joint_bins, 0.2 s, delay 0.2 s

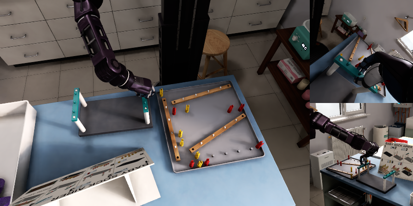R joints 35 61 -58 79 111 -62 -91, 411 -287 136, 0 2 -100, 5 100 2, 14, tips 13 25 105, 20 51 105, 6 52 105, -9 35 49, -18 34 44. Torso joints 897. Base. Camera 879 -307 809, -53 7 -84, 17 99 -3

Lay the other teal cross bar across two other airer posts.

129 129 128 130 128 127 130 77 128 124 128 128 132 128 128 132 128 128 128 128 128 128 128 128 128 128 128
